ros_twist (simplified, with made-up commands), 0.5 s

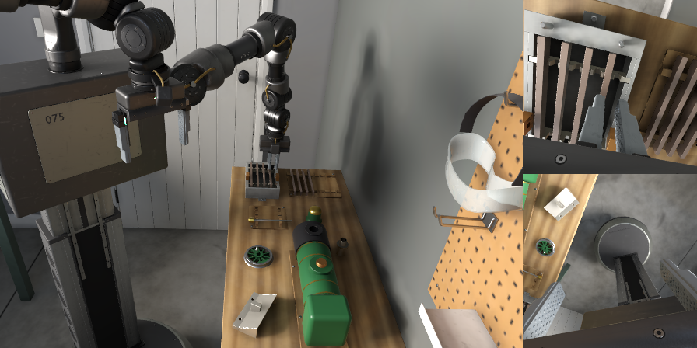R 311 59 494, 0 0 -100, 0 -100 0, 110. L -10 690 67, 0 0 -100, 63 78 0, 13. Base. Camera 944 -251 875, -62 57 -53, 65 76 6

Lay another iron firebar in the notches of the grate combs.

right_twist: {linear: {x: 0.000, y: 0.000, z: 0.000}, angular: {x: 0.00, y: 0.00, z: 0.00}}
right_gripper: {position: 0.110}
left_twist: {linear: {x: 0.126, y: 0.186, z: -0.003}, angular: {x: 0.02, y: 0.01, z: -0.02}}
left_gripper: {position: 0.013}
cmd_vel: {linear: {x: 0.000, y: 0.000}, angular: {z: 0.000}}
